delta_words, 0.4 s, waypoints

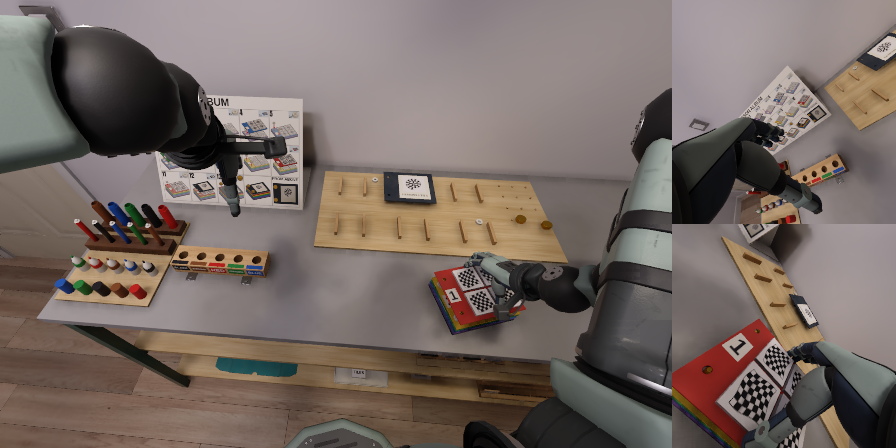R 315 590 305, -1 100 1, -22 -1 97, 81, tips 13 -21 97, 18 95 101, 3 97 101, -12 109 92. L -149 304 323, 0 100 0, 21 0 -98, 81, tips 13 10 103, 18 -89 104, 3 -89 105, -11 -90 102. Base. Camera 1457, 0 77 63, 100 0 0

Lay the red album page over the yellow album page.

R right 1 down 5 tipaway 0t500507503i500495503m500496501r500500500 L right 0 B500500500
